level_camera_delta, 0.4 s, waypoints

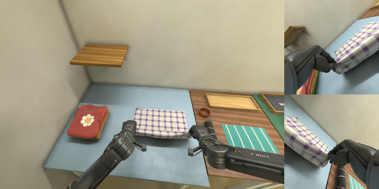R 249 599 301, 0 96 29, 2 -29 96, 0, tips 17 47 101, 20 53 108, 5 35 101, -11 39 103, -24 40 92. L -43 600 326, 4 96 29, -10 29 -95, 0, tips 13 -35 104, 18 -42 106, 4 -41 105, -11 -38 102, -23 -40 92. Base. Camera 706, 0 72 70, 100 0 0

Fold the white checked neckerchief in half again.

R504471555490501500500t502527479i495467484m499497498l500500500 L505470555490499501500t507462474i496525486m500512493r500499500l500500500 B501500500
